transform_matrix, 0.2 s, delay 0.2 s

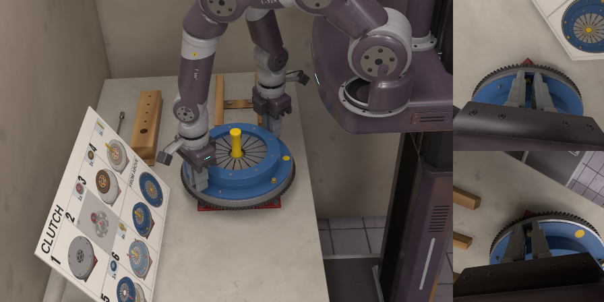R 240 -73 86, -1 0 -100, -59 81 0, 16. L 419 105 86, 1 0 -100, 58 -81 1, 16. Base. Camera 298 1097 1023, 4 -76 -65, -100 0 -6
right matrix: -0.811 -0.585 -0.005 0.240 -0.585 0.811 -0.003 -0.073 0.006 0.000 -1.000 0.086; gripper: 0.016
left matrix: 0.811 0.585 0.007 0.419 0.585 -0.811 -0.002 0.105 0.004 0.006 -1.000 0.086; gripper: 0.016
base: 0.000 0.000 0.000

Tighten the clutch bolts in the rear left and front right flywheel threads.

right matrix: -0.277 -0.961 -0.011 0.244 -0.961 0.277 0.002 -0.076 0.001 0.011 -1.000 0.086
left matrix: 0.271 0.963 0.006 0.414 0.963 -0.271 0.000 0.108 0.002 0.006 -1.000 0.086
